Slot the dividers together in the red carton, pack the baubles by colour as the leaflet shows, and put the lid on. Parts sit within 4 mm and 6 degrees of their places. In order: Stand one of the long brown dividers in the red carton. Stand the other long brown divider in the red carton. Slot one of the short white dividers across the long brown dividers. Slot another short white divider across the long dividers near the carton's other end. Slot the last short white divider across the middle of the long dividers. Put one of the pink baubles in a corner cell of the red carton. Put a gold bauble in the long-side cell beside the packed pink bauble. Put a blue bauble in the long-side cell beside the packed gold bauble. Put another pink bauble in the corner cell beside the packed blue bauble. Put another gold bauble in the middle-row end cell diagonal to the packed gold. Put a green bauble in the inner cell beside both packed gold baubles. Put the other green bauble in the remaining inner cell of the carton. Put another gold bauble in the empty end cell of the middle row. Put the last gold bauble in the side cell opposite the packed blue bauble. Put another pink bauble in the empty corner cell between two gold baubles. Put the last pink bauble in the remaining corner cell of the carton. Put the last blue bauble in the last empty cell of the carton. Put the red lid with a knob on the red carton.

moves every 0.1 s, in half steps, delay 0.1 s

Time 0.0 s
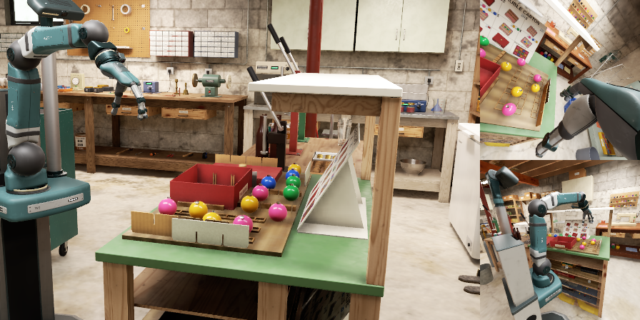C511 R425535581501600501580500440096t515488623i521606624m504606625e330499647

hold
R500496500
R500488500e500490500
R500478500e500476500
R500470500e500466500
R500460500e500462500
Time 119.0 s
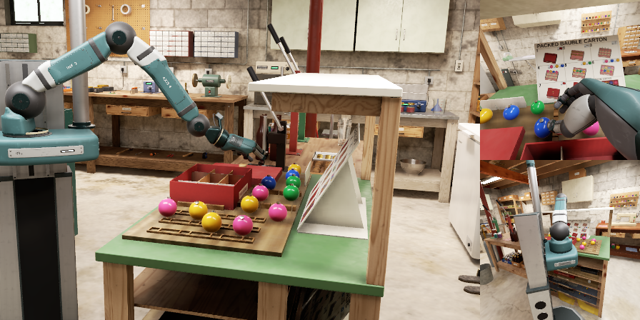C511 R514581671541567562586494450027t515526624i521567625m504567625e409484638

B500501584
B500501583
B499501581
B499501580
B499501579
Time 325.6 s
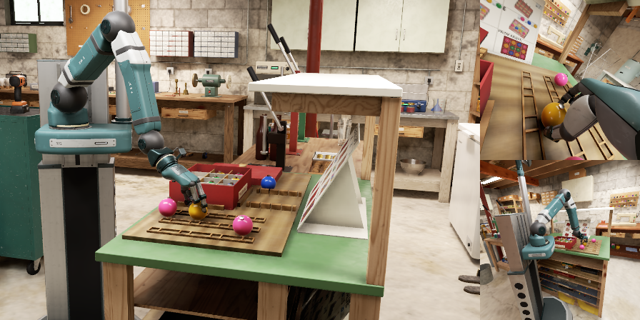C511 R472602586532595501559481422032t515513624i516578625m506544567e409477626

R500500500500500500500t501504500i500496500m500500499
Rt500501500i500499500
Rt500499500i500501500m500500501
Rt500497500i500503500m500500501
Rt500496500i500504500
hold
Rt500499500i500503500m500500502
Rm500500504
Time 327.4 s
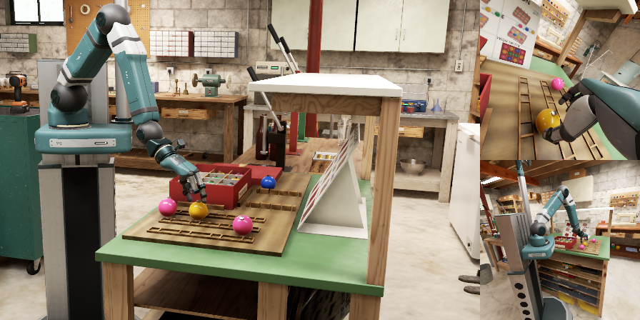C511 R471594586532595500559481422039t515510624i515584625m506544574e405471629

R498496501
hold
hold
R502498499499496505500t500505500i500494500
R503496498498492508500t500511500i500488500
R504494500497490511500t500511500i500488500
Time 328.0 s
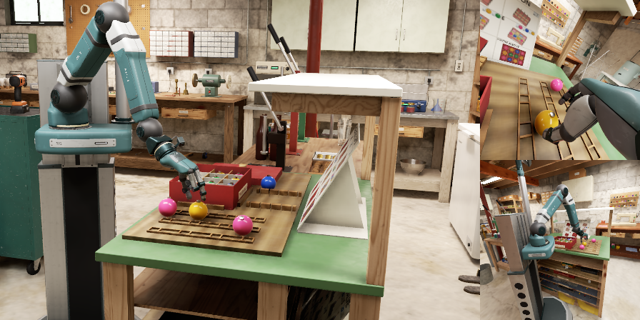C511 R471593586529596500561482423036t515512625i515581625m506544574e404470630

R505494501496488514500t500510500i500488500
R504496502496486516500t500510500i500495500
R503496501496486516500t500504500i500495500
R504494500498486515500t500504500
R505494501498488515500t500501499i500496499
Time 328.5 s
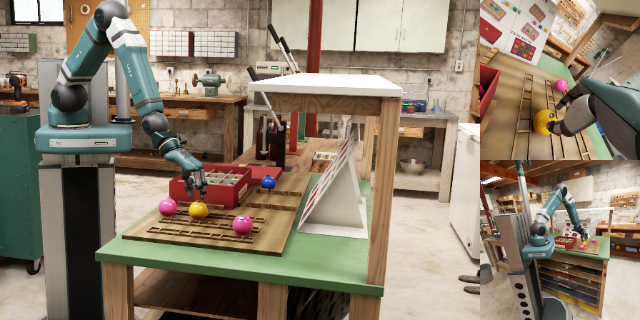C511 R472592586516599499572488431015t515525625i516568626m506544574e403469631

R505494501496486514500t500505499i500494499m500500498
R504498500496486514500t500502499i500498499m499500500
R504504500497490511500t500504499i500496499m500500498
R503510501500494507500t500498501i500502501m500500501
R500508500499496503500t500501500i500499500m501500500
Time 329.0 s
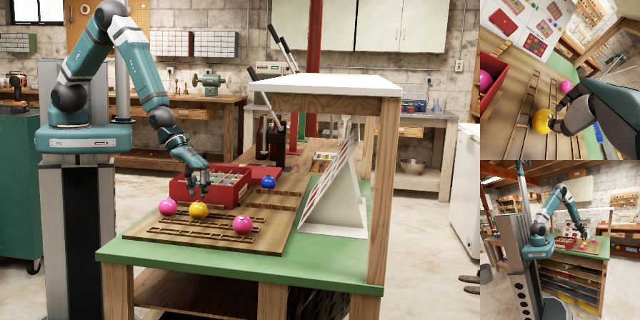C511 R473592586504600498580496440009t515529623i516563624m506544573e404469631

Rt500502500i500498500m500500498
R498500501500500500500t500500501i500502500m500500501
Ri499503501
hold
Rt500499500
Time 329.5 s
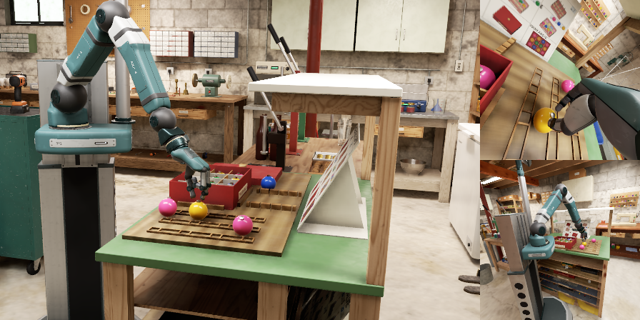C511 R473593586503600498581496441012t515528625i515566626m506543574e404469631

hold
hold
R502508499t500507500i501493500
R503516498t500506500
R503516498t500506500i501493500
R502508499t500506500i501493500
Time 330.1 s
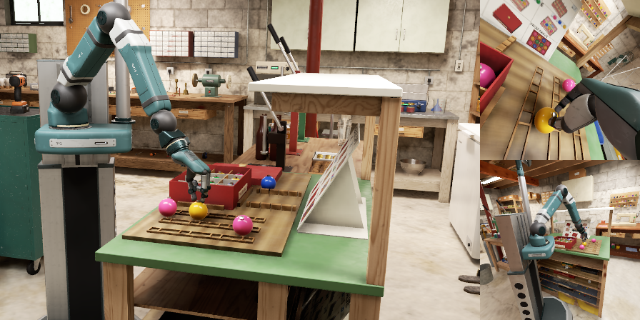C511 R473595586503600498581496441003t515533625i516560626m506543574e406471630

R500504500t500501500i501493500
R499506498t500504498i500496498
Rt501506497i501494497m500500497
hold
Rm500500497
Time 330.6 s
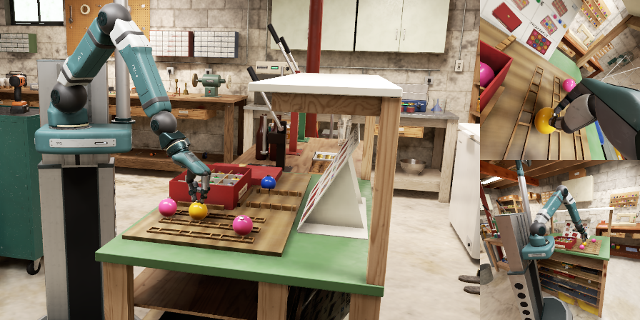C511 R473595586503600498581496441003t515533624i516557626m506544572e406471630

Rm500500497
hold
Rm500500497
hold
Rm500500497
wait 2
R498504501
R498502501
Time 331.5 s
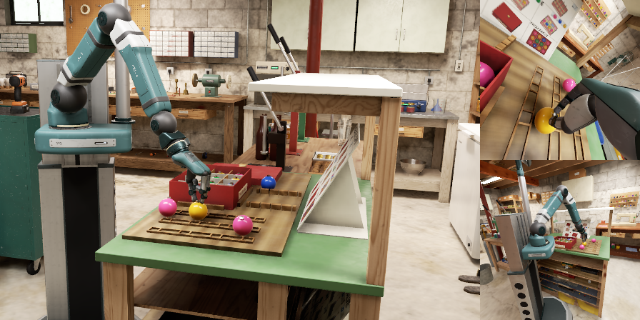C511 R473595586503600498581496441003t515533624i516557626m506544566e406471630

hold
R500496500
R500480500
R498460501
R499432505t500504500i500496499m500500501
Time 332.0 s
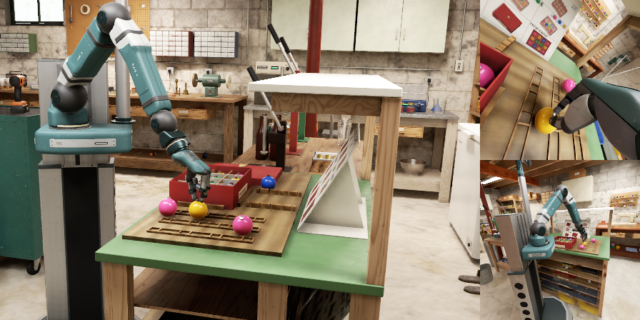C511 R473593586503600498581496441002t515534624i516557625m506544566e404469632

R497412511500498500500
R496402521t500504499
R495404531501496502500m500500501
R491418552501492502500
R487434573500488500500
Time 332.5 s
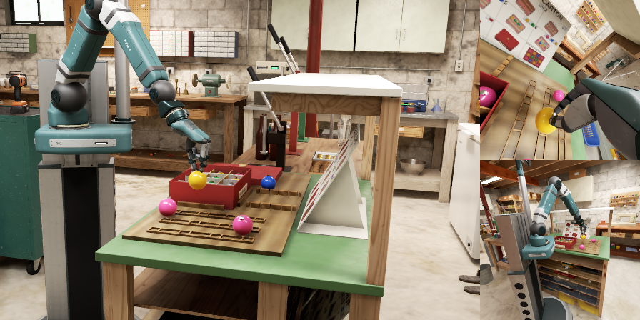C511 R472569591503600498582496443001t515534624i516557626m507544567e390456644

R486462590500484500500
R483486601501482502500t501505499i501495498
R483498605501482502500i501494498
R484500607503480501500m500500499
R485500609501478502500
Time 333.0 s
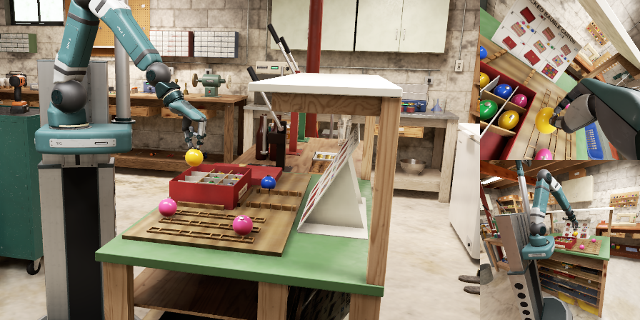C511 R467561616503600498590496457001t515534624i516557625m507544568e378450656

R484502607501478502500t500506499
R488504593503482501500
R489510576502484499500
R492536558502488499500
R497566541503490501500
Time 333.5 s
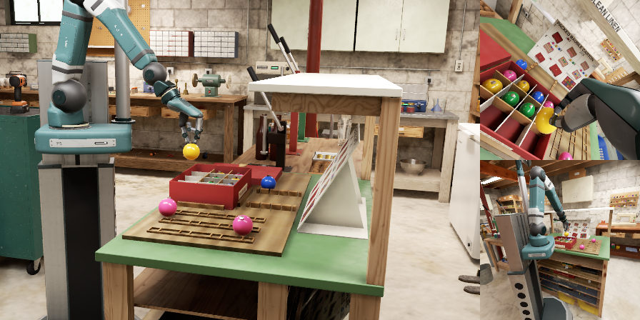C511 R463563639504600498596496473001t515534625i516557625m507544567e374448661

R500588528501494502500t501505499i501496499
R500598519500496500500t501504499
R498594513
R499582505t500505498i500495498
R499558503
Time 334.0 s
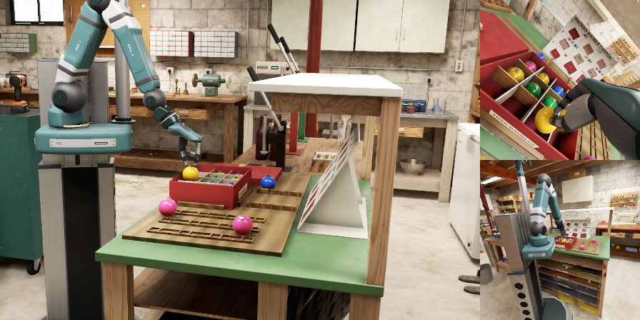C511 R462587645503600499597497478001t515534625i517557626m507544567e397457656

R501534502t500504499i500496499
R498516501m500500501
R498504501500500500500
R500500500
hold
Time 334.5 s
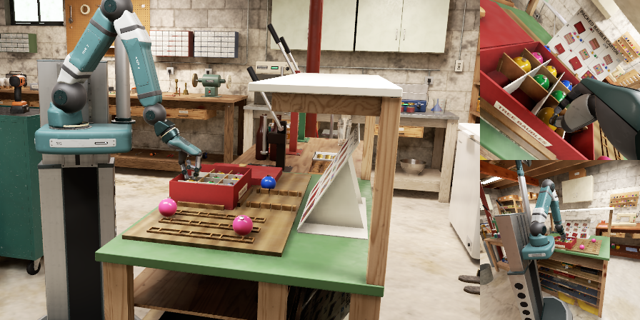C511 R462594645503600499597497478001t515534625i516557626m507544568e402460655

hold
R498500501
R497500502
R497500502
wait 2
Rt501503499i501497499
R500498500t500501500i500499500
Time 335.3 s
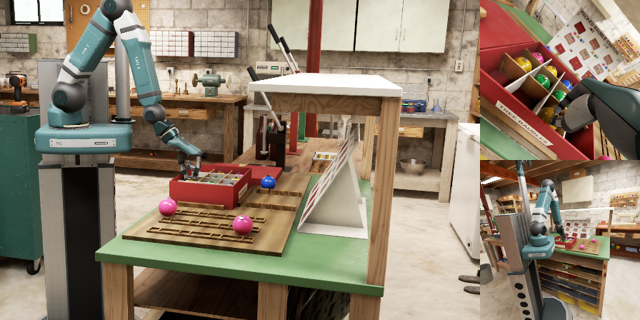C511 R462594645503600499597497478001t515534625i516557626m507544568e402460655

Rt500499500i500501500
Rt500497500i499503500
Rt500496500i499504500
hold
Rt500499500i500503500m500500502
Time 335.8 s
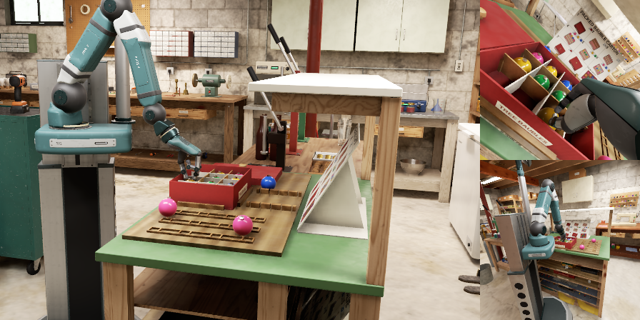C511 R462594645503600499597497478006t514531625i515561626m507544568e402460655

Rm500499503
Rm500500505
R500496500t501501500m500499503
R498490501m500500502
R498484501i500499500m500500502
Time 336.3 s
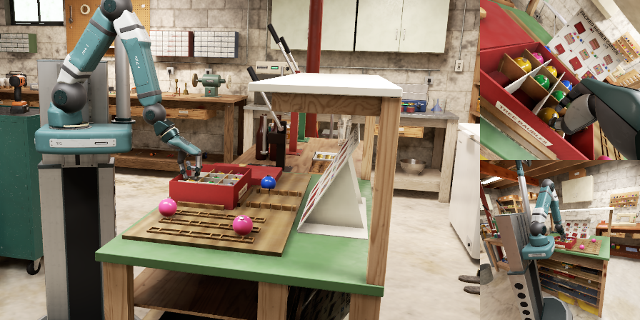C511 R462593645503600499597497478007t515531625i516563626m507543572e401459655

R500478500
R500472500
R500470500
R498482501
R498494501
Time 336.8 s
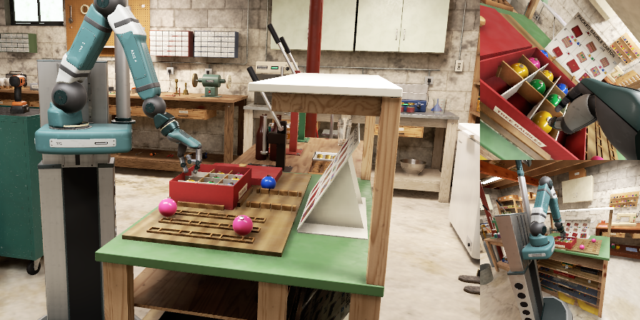C511 R462587645503600499597497478006t515531625i516562626m507543574e394455657

hold
hold
R495498484497502499500t500495500i500505500
R491498466497506499500t500483500i500517500
R487496443496510498500t500476500i500524500
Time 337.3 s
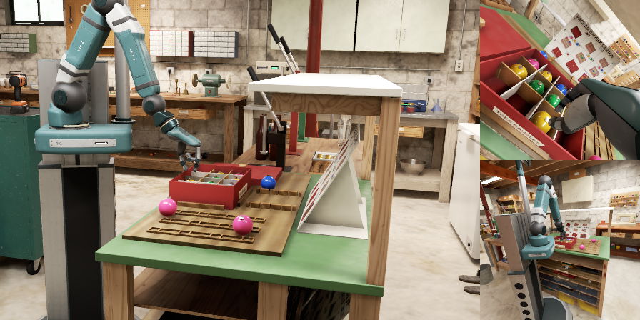C511 R461586643503600498597496477009t515529625i516564626m507543574e394455656

R483496424494514497500
R479496413492516498500
R477496407492516498500
R476498405490516499500
R476502405490516499500
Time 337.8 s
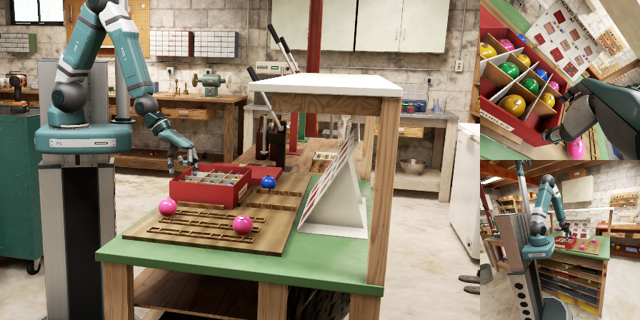C511 R457585622505600492593492464043t515507625i516586626m507543574e391456648

R476508405490516499500
R476512405491514501500
R477522414491512501500
R480530426493510500500
R487532450496508500500
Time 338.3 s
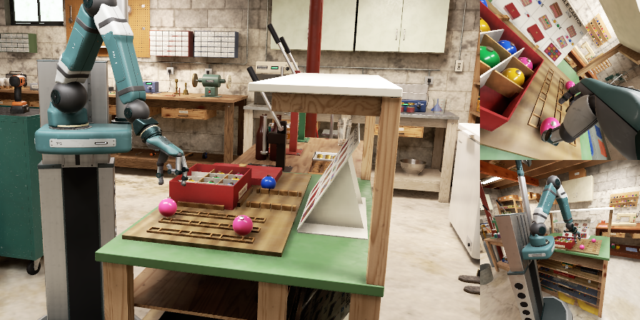C511 R451589599504599484587489453043t515507625i516586626m507543574e394460637

R491528473
R494516490
R497504495
hold
hold
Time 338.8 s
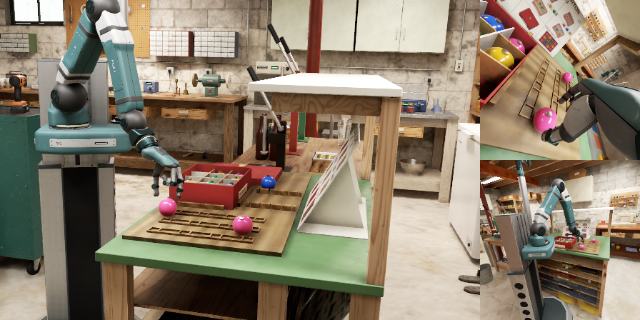C511 R450594593503598482586488451043t515507625i516586626m507543574e396463634

R500500500
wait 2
R502512499
R502522499
R503528498
R503530498
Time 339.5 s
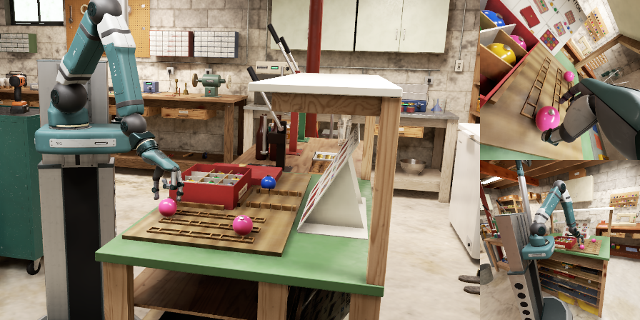C511 R450598593503598482586489451043t515507625i516586626m507543574e399466631

R501526497
R499520498
R499512498
hold
hold
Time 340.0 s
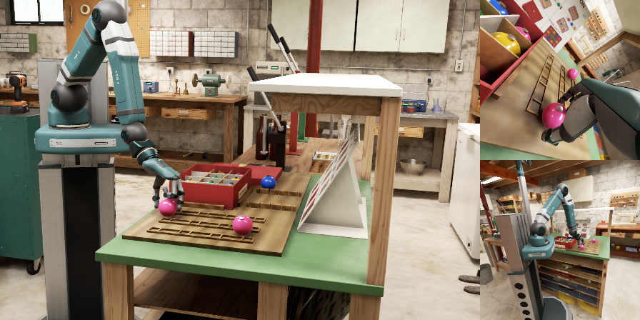C511 R451603592503598482586488451039t515510625i516584626m507543574e402469629

hold
Rt500504500i500497500
hold
Rt500504500
Rt500504500i500496500
hold
Rt500503500i500497500
Rt500503500i499495500
R498500501500500500500t500503500
Rt500499500i500500499
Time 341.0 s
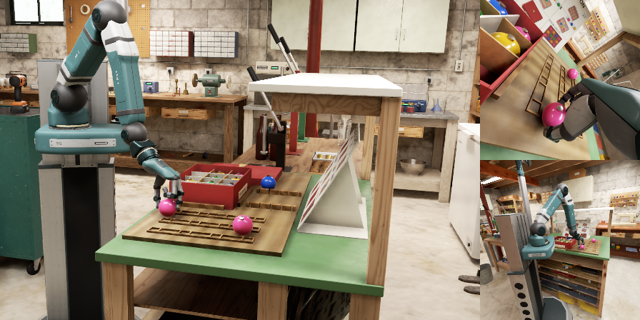C511 R451603592503598482586488451033t515513625i515580626m507543574e402469629

Rt501504499i501497499m500500499
Rt500505499i501496499m500500497
Rt500506500i500495500
Ri500494500m500500497
Rt500505500m500500497
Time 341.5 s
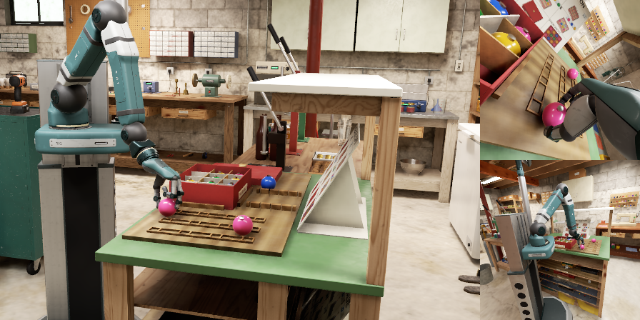C511 R450603593503598482586489451032t515514624i515579625m507543572e402469629

Rt500506499m500500497
Rm500500497
hold
hold
R505494497503504498500m500501499
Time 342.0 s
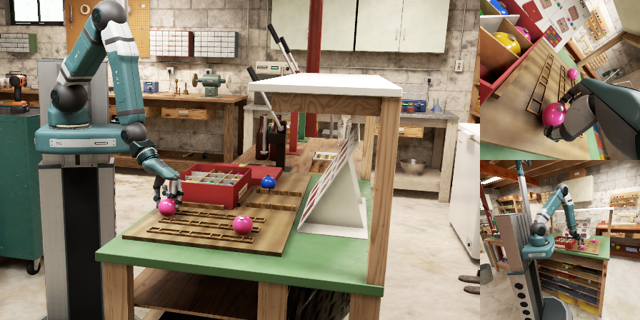C511 R450603593503598482586489451032t515514624i515579625m507543568e402469629

R511490496507508496500
R519492493510512494500
R524496490515518491500
R526498489517522490500
R528498488519522489500
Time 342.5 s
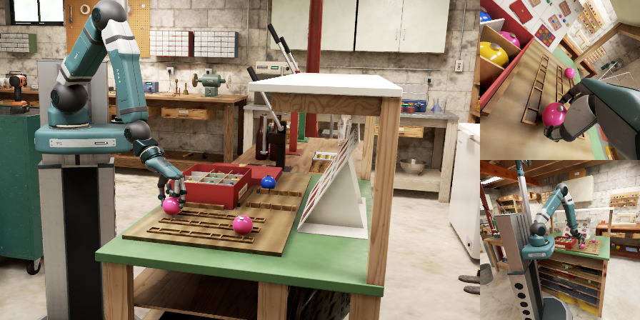C511 R455601591507599492579489440032t515514624i515579625m507544567e403469629

R529498490519522489500
R529500490518522492500
R528500488518522492500
R528500488517522490500
R529500490517522490500
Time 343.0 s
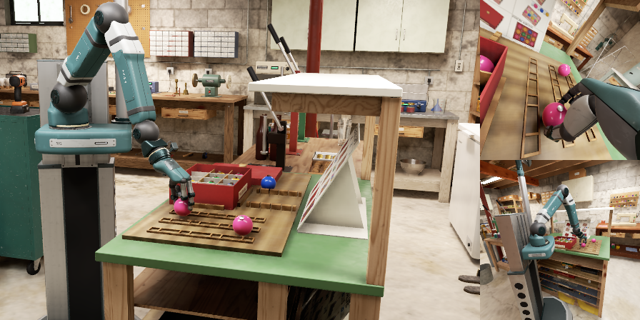C511 R464601589516598507564495423032t515514624i515579625m507544567e405472628

R529502490517522490500
R526502489518522492500
R524504490517520493500
R518506492510516494500
R511508496507510496500
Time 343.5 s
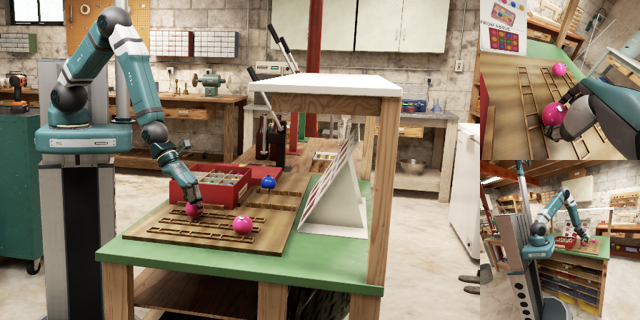C511 R471602587526595519547504412032t515514624i515579625m507544567e408475626

hold
hold
R499500498
hold
hold
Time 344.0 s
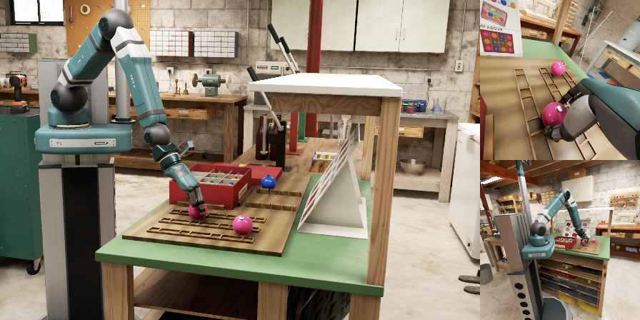C511 R472603586528594520544505411032t515514624i515579625m507544567e408476626

hold
Rt499503500i500497500
Rt501500500i500499500
Rt500498500i500502500
R500500500t500496500i500504500
Ri500504500
Ri500503500m500500501
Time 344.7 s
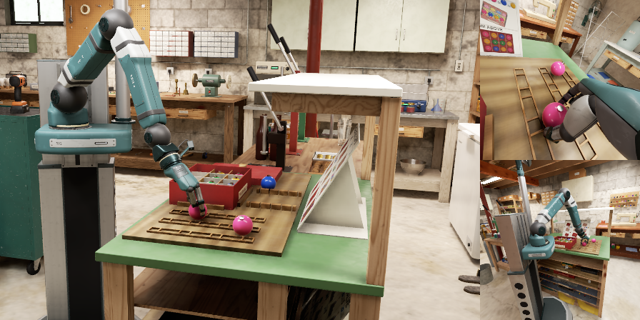C511 R472603586528594520545505411038t515510624i515583626m507544567e408476626

Rm500499504
Rm500499505
Rm500500505
Rm500500504
R500496500
R499488498
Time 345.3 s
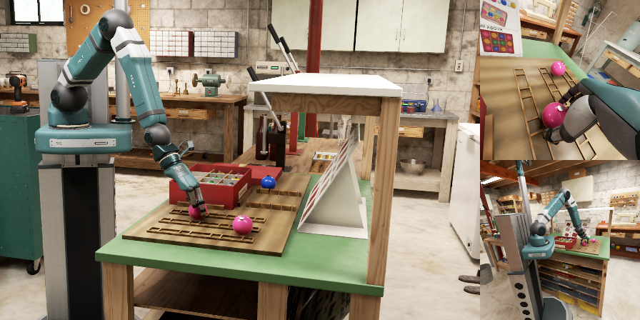C511 R472603586528594520545505411039t515509624i515583626m507543573e408475626

R496480498500502500500
R495470499
R495466499
R494470497500502500500
R496478498
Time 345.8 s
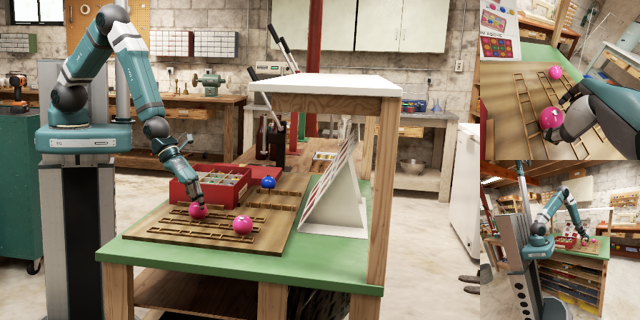C511 R471596586529594519544505410039t515509624i515584626m507543574e404471629

hold
hold
hold
hold
R500498500497496502500t500512500i500488500
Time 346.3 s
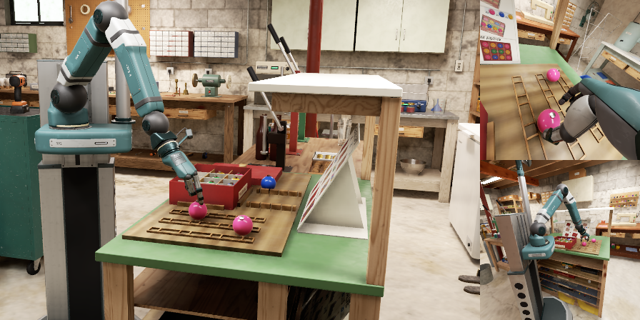C511 R471594585529594519543505410039t515509624i515584626m507543574e403470629

R503498501494490506500
R503496501492486507500t500511500i500488500
R504496502491486505500t500509500i500493500
R502496503491484505500t500508500i500494500
R502496503491484508500t501500500i500496499
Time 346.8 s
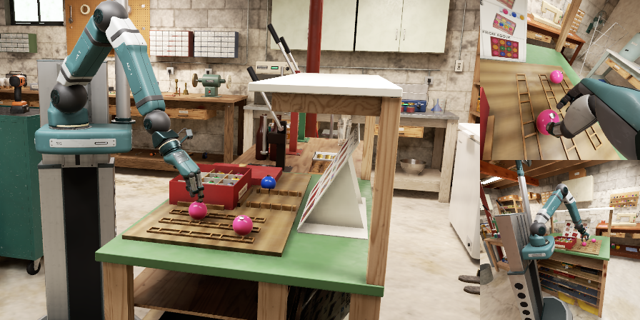C511 R472593586522596515554502416017t515524624i515569626m507543574e403469630

R504496502491484508500t501503499i501492498m500500497
R504496502491484508500t500501500i500497500m499500500
R502496503491484508500t500506499i501495499m499500499
R502496503490484506500m500500498
R502496503490484506500t500501500i500501500m500500501
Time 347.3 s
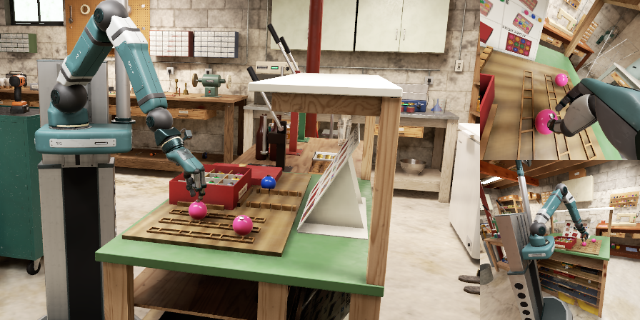C511 R472592586513599509566498425009t516529624i516562624m506543572e403469631

R502498503492484507500i499504501m500500502
R504498502492486507500
R504496502490484506500
R502496503490484506500
R502498503491486505500
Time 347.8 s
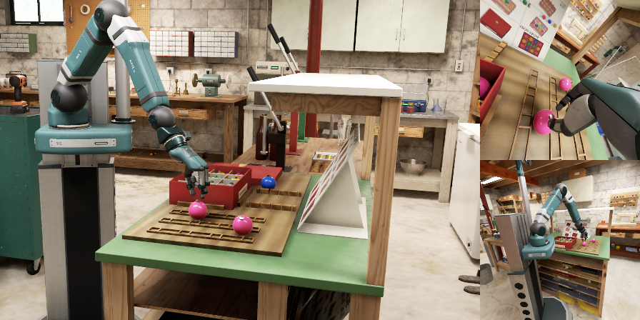C511 R472591586506600502577497436011t515528624i515566625m506543574e403468632

R501506502493488504500
R501512502496492505500
hold
R500502500
hold
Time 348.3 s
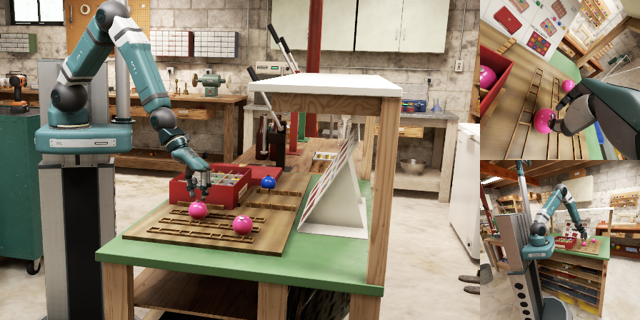C511 R472593587503600498581497441011t515528624i515566625m506543574e404469631

hold
hold
R500508500t500504500i500496500
R501516497
R501514497t500504500i500495500
R499508498t499503500i500495500
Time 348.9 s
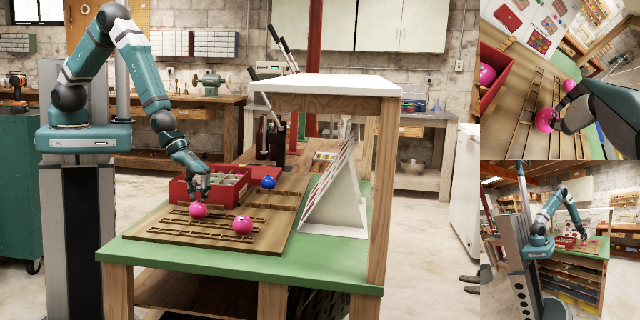C511 R473595586503600498581497441006t516532624i515562625m506543574e406471630

R498504501t499503500i500495500
R500504500t500503500i501495500
R500504500t500504500i500499500
Rt501502500i501496499
Rt501505499i501493498m500500498
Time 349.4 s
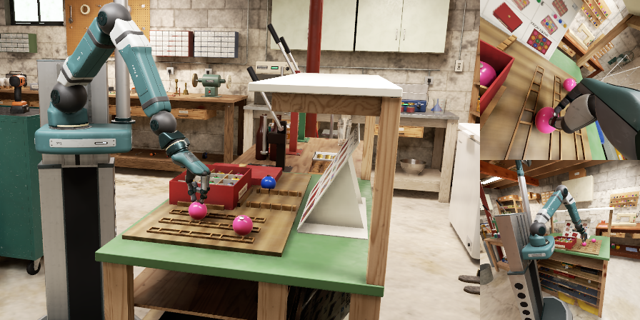C511 R473596586503600498581497441003t515533625i516559626m506543574e406471630

Rt501505498i501493498m500500497
Rm500500497
Rm500500497
hold
Rm500500497
hold
Rm500500497
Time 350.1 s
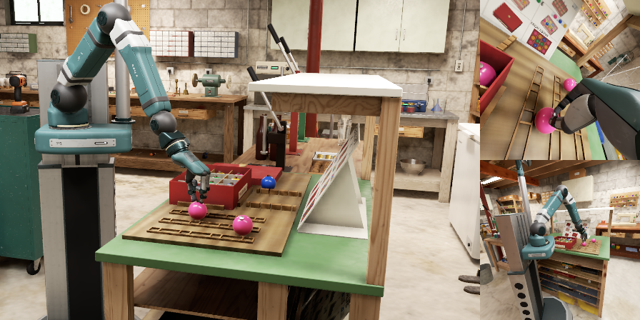C511 R473596586503600498581497441003t515533624i516558626m506544568e406471630

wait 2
R498502501
hold
R500498500
R500482500
R500460500
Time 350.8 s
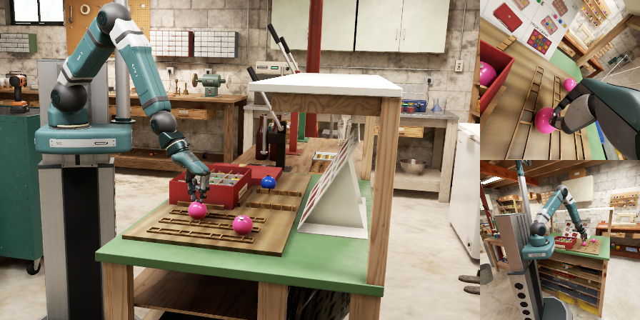C511 R473595586503600498581497441002t515533624i516557625m506544567e405470631

R498432501
R498412504
R496400509500498500500
R495398512
R493400520500496500500
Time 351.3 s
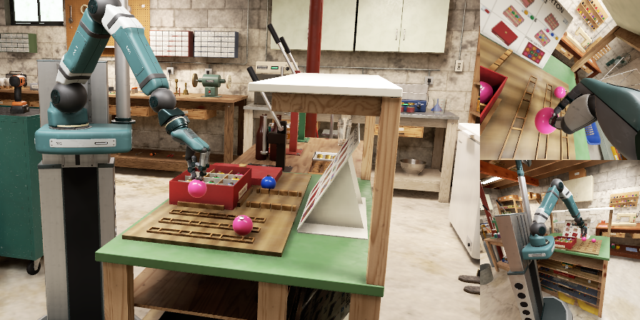C511 R472573588503600498581496442002t515533624i516557625m506544567e393458640

R490404529500496500500
R485412546501494502500
R481426562501492502500
R473456581500488500500
R469482593500486500500
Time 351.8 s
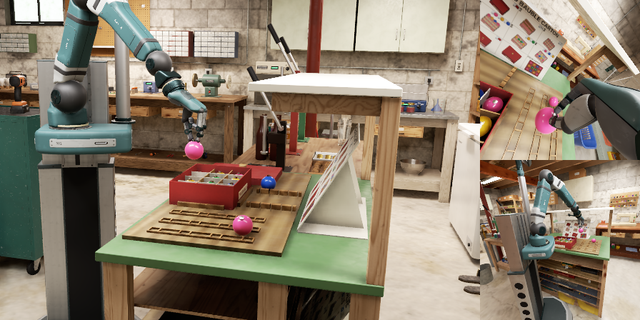C511 R468550600503600498584496446002t515533624i516557625m506544567e376449654

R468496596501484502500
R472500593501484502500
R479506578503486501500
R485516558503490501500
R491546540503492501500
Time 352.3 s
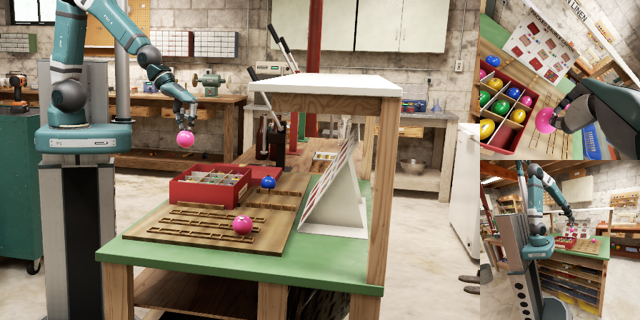C511 R460550622503600498591496458002t515533624i516557625m506544567e365447662

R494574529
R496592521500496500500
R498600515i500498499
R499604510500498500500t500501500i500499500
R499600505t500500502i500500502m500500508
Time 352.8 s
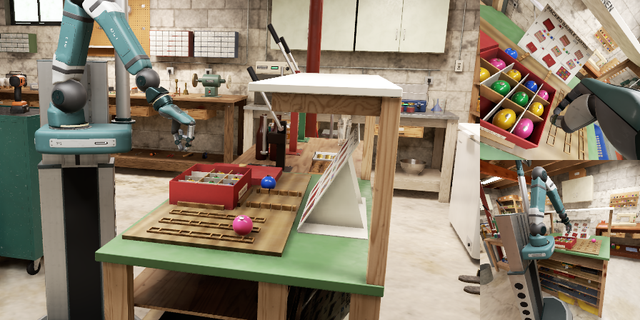C511 R458572628503600499592497462000t516538623i517553624m506544567e382451655

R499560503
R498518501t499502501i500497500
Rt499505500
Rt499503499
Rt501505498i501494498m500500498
